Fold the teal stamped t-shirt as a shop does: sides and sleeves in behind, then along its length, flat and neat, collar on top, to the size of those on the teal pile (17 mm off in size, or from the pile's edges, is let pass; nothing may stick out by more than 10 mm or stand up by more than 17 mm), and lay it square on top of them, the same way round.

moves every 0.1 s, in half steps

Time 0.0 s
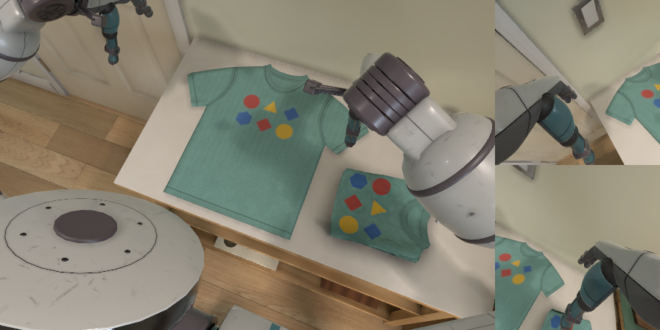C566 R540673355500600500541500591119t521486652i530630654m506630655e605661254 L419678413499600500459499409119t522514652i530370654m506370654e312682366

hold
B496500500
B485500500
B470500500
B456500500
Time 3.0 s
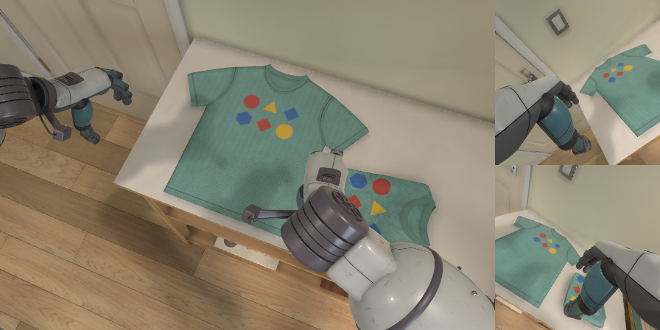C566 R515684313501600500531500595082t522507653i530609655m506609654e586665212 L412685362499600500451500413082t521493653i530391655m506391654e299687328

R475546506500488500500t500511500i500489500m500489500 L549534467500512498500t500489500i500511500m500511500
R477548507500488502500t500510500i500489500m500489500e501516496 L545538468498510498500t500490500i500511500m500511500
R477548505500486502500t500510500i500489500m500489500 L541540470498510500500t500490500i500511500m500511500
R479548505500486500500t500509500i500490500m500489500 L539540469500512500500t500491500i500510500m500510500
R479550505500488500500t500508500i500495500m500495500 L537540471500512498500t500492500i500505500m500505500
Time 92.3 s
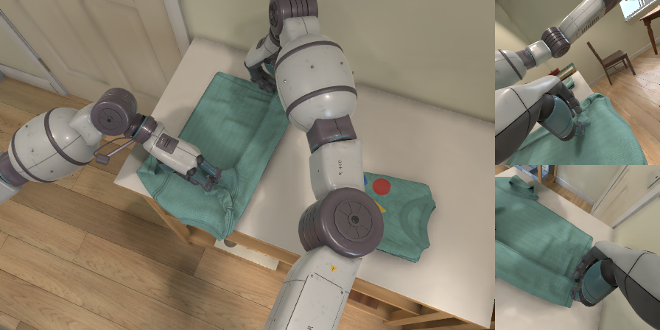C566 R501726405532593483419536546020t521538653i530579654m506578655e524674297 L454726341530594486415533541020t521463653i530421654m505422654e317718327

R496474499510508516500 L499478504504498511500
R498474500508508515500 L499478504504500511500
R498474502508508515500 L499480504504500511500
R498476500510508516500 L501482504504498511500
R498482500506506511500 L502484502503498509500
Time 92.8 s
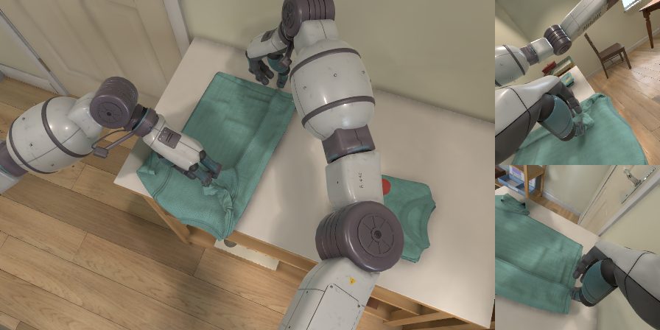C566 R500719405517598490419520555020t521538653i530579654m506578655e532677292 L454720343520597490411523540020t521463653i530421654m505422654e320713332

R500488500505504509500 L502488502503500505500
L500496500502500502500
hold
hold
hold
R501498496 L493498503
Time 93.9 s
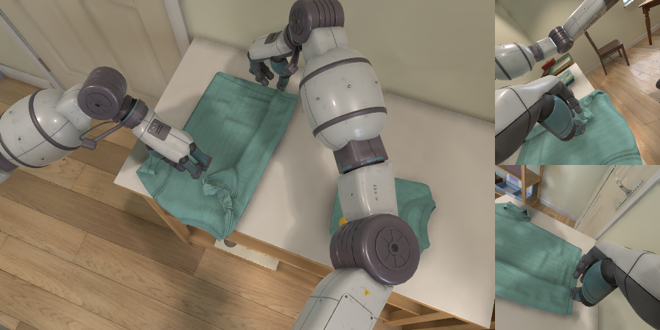C566 R500716401512599493418514556020t521538653i530579654m506578655e539679287 L447717346517598492410518540020t521463653i530421654m505422654e317708332

R503482464503500507500e540508465 L452476537501498506500e474468498
R502484458505500509500e544510460 L451476543503498507500
R501484454505500509500 L459480544503498507500
R499488451503500507500 L469486544503498509500
R497492453503498507500 L481492544503498507500
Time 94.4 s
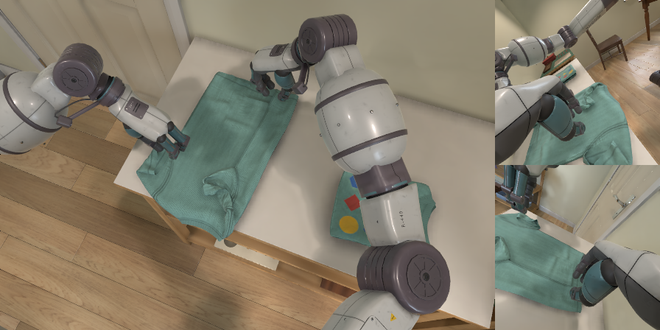C566 R500712390506600497418506556020t521538653i530579654m506578655e551683276 L435711358511599495409513538020t521463653i530421654m505422654e312701332

R495494453 L493498545503498507500
R495494453499498504500 L502500553501498504500
R493494450 L511500560501496504500
R493498450500498502500 L516502567
R491494450502498502500e528506464 L523500574502496502500
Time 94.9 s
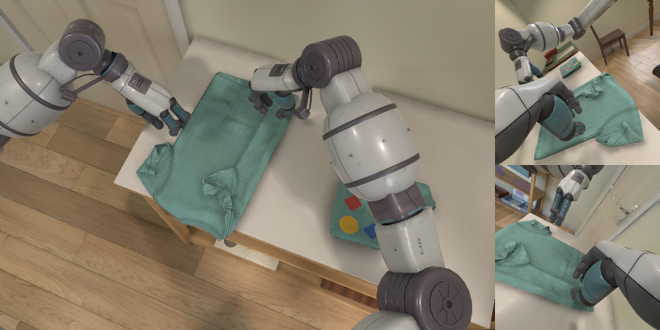C566 R498710376503600499417503555020t521538653i530579654m506578655e559687266 L435711373508600496407509536020t521463653i530421654m505422654e319700336

R489496450501498504500e528504464 L525500579504496503500
R489498452 L529498579504498503500
R487500454500498502500 L531500575503498505500e558482529
R482498455500498502500 L531502573
R482500455500498502500 L532502568504498503500
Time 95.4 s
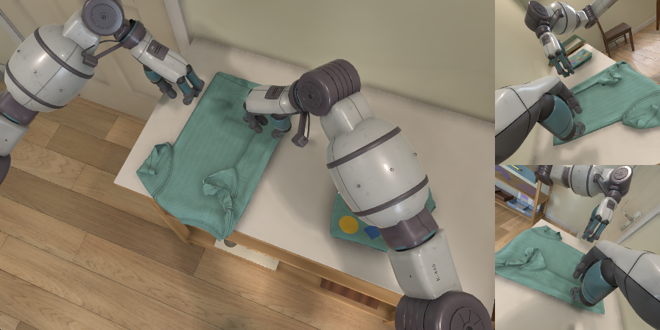C566 R494709363501600500416501554020t521538653i530579654m506578655e565689257 L442711394505600497406506534020t521463653i530421654m505422654e335697344

R480502457500496502500 L533506564504498503500
R478508456 L536512560503500505500
R476510458498496502500 L538518558
R478510460 L538522554504500503500
R477512462500496500500e509504481 L537526550504500503500
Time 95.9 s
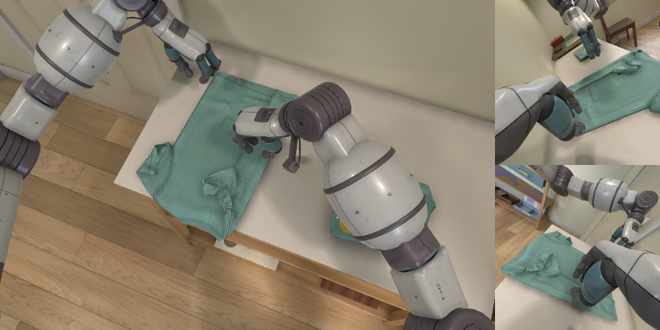C566 R488711351500600500414500551020t521538653i530579654m506578655e568692251 L451714410503600498406503534020t521463653i530421654m505422654e353694350

R477512466 L536524544504500503500
R480510473 L533522537504500503500
R485510480 L526518530504500503500
R488508484498498502500 L521516523
R490504486 L516512517
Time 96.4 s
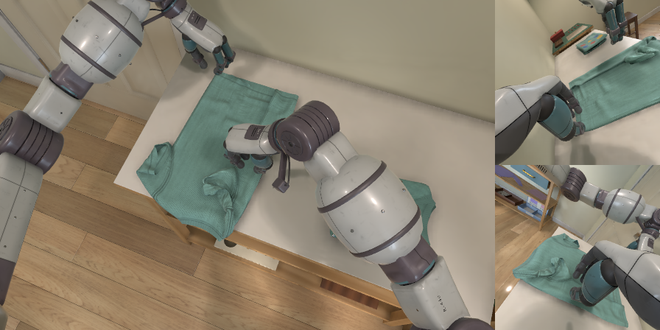C566 R484714344500600500413500550020t521538653i530579654m506578655e569693247 L459720420500600499406501535020t521463653i530421654m505422654e366691352

R493502491500498500500 L510506512502500500500
R497502495 L505502505
hold
hold
R500500502
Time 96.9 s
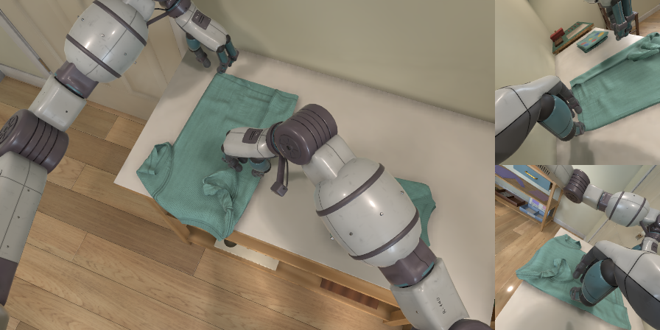C566 R483714343500600500413500549020t521538653i530579654m506578655e570694247 L460721421500600500406500535020t521463653i530421654m505422654e369691352

hold
hold
R498504498500504500500
R499510496500508500500
R497518493500514500500
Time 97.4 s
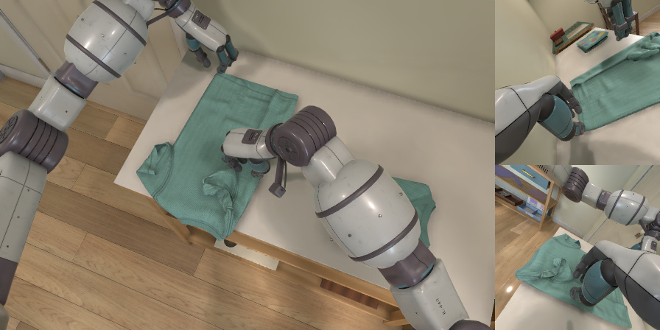C566 R482715343500600500414500551020t521538653i530579654m506578655e570694246 L460721421500600500406500535020t521463653i530421654m505422654e368691352

R495522491500520500500
R493526491500524500500
R495528491500526500500
R493530491502524500500
R493530491502524500500
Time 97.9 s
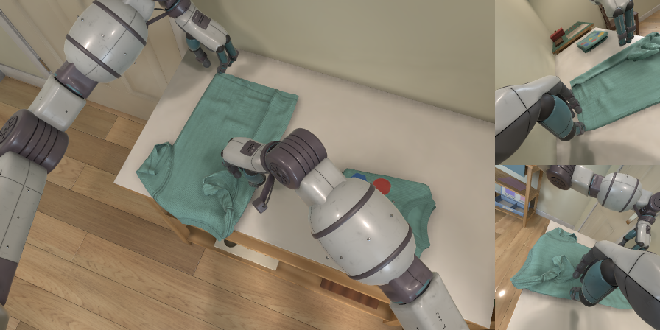C566 R481722340500600500427500568020t521538653i530579654m506578655e571697241 L460721421500600500406500535020t521463653i530421654m505422654e368691352

R493530491500520500500e504508484
R493530493500516500500
R493528495500512498500
R493528495500508498500
R495520495500506500500
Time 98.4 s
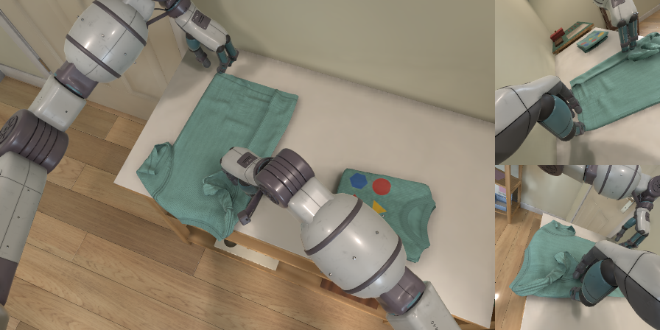C566 R479730338500600500438500578020t521538653i530579654m506578655e572701238 L460721421500600500406500535020t521463653i530421654m505422654e368691352

R496512497
R498506500500502500500
Rt501504499i500497499m500498499
Rt501509498i500494499m500496499
Rt501511497i500493498
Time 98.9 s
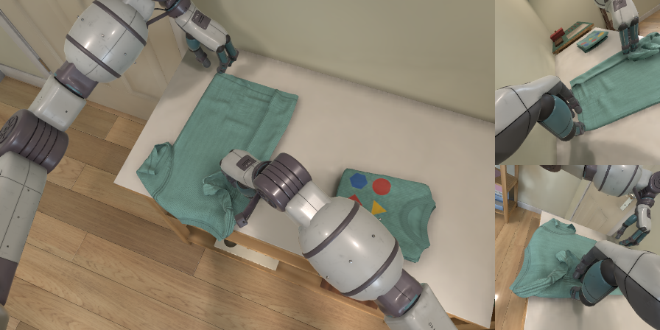C566 R478732338500600500439500579015t522541652i530576654m506577654e571702238 L460721421500600500406500535020t521463653i530421654m505422654e368691352

Rm500497499
Rt500503500i500498500
Rt500497501i500502501
Rt499495502i500503501m500501501
Ri500502501m500500501
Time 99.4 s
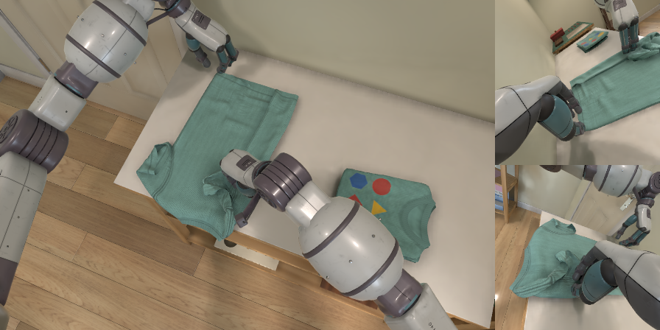C566 R478732338500600500439500579009t522545652i530574653m506575653e571702238 L460721421500600500406500535020t521463653i530421654m505422654e368691352

R498500498t499497501
R495500495t500498501i500501501
R491500493
R487500492
R485502490t500499500
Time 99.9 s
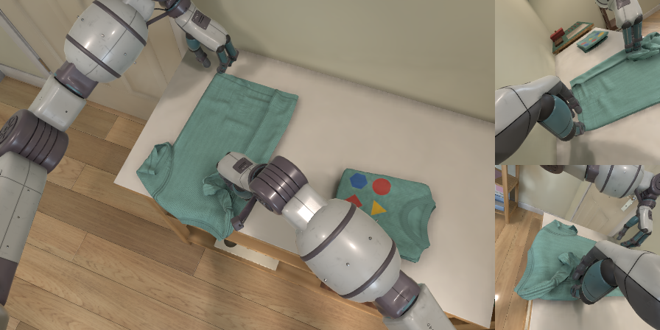C566 R476732336500600500439500579012t522542653i530575655m506574654e571702238 L460721421500600500406500535020t521463653i530421654m505422654e368691352

R484502487
R482500485
R480500485
R478502485
R478502485
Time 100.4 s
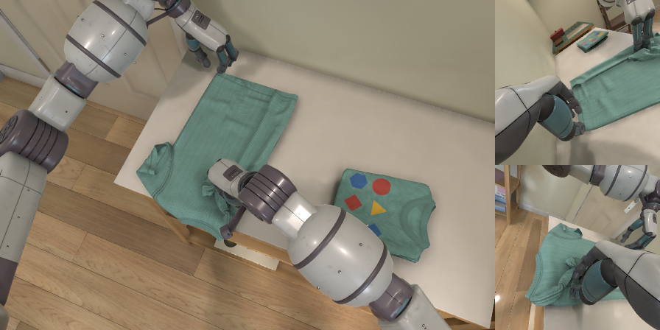C566 R471732332500600500439500579013t521541653i530575655m506574654e570703238 L460721421500600500406500535020t521463653i530421654m505422654e368691352

R480502485
R478502485
R476502484
R476502484e499500504
R476502484
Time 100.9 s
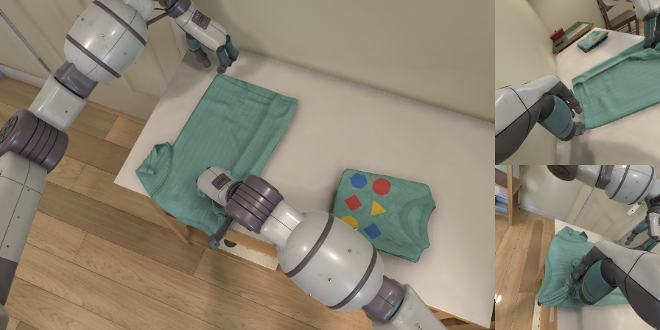C566 R465733328500600500439500579013t521541653i530575655m506574654e569704240 L460721421500600500406500535020t521463653i530421654m505422654e368691352

R476502484
R478502485
R480502485
R478502485
R480500485
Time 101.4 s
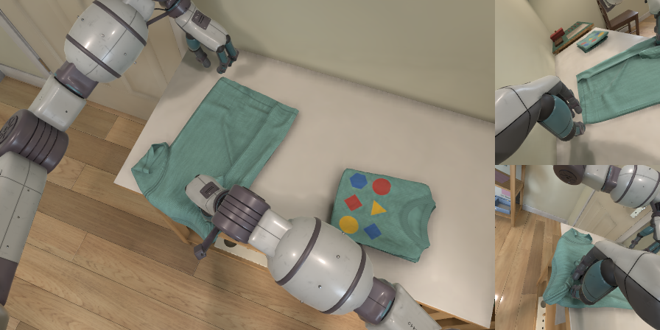C566 R459733323500600500439500579013t521541653i530575655m506574654e568706242 L460721421500600500406500535020t521463653i530421654m505422654e368691352

R482500487
R483496489
R487490492
R491486495
R493486495
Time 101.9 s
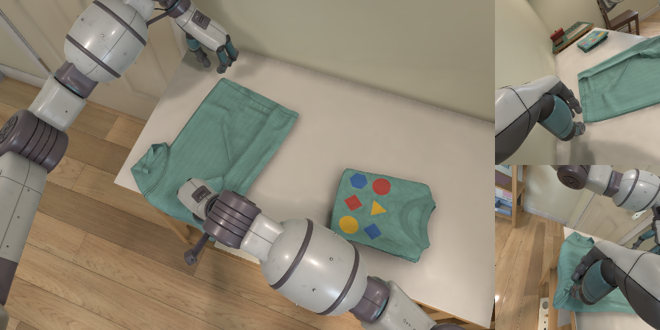C566 R455731321500600500439500579013t521541653i530575655m506574654e567706244 L460721421500600500406500535020t521463653i530421654m505422654e368691352

R494488497
R496492497t500496501i500503500m500504501
hold
R500498500
Rt500499500
R500500500
